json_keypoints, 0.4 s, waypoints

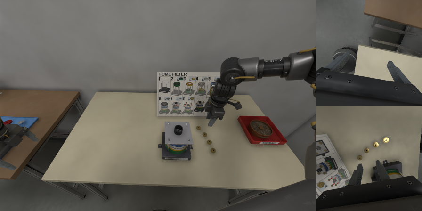R 474 -381 1003, 0 1 -100, -95 32 1, 38. L 501 469 1012, 0 0 -100, 96 -28 0, 110. Base. Camera 130 -20 1519, 70 -17 -69, -24 -97 0
{"right": {"points": [474.4, -381.3, 1123.4, 501.5, -390.1, 1003.2, 446.3, -371.2, 1003.5]}, "left": {"points": [500.5, 468.9, 1132.5, 563.1, 450.9, 1012.6, 438.5, 487.7, 1012.4]}, "base": [0.0, 0.0, 0.000]}

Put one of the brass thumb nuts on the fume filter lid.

{"right": {"points": [477.6, -394.7, 1003.6, 505.3, -404.8, 883.7, 450.5, -384.4, 883.6]}, "left": {"points": [500.8, 469.1, 1132.3, 563.4, 451.1, 1012.3, 438.7, 487.9, 1012.2]}}
